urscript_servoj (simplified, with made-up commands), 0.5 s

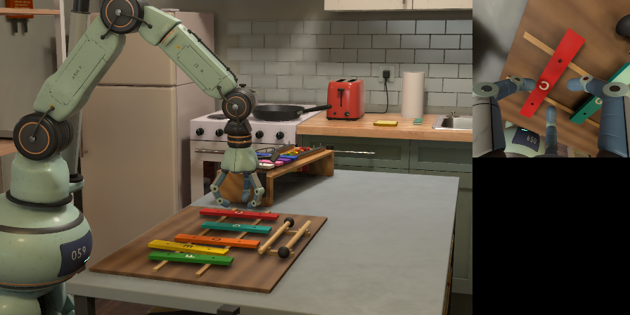R joints -10 23 104 2 45 97, 462 99 50, 0 5 -100, 3 -100 -5, 54, tips 0 -35 136, 30 18 136, -31 18 136. Torso joints 265. Base. Camera 995 -1483 483, -32 93 -19, 95 32 -1
servoj([-0.1802, 0.4051, 1.8079, 0.0363, 0.7778, 1.6888])
rq_move(158)
set_thumb([0.000, -0.035, 0.136])
set_index([0.030, 0.018, 0.136])
set_middle([-0.031, 0.018, 0.136])
set_torso([0.265])
set_base([0.000, 0.000, 0.0000])

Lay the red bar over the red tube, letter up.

servoj([-0.1857, 0.4353, 1.8183, 0.0339, 0.7366, 1.7027])
set_index([0.030, 0.017, 0.137])
set_base([0.000, 0.000, -0.0001])
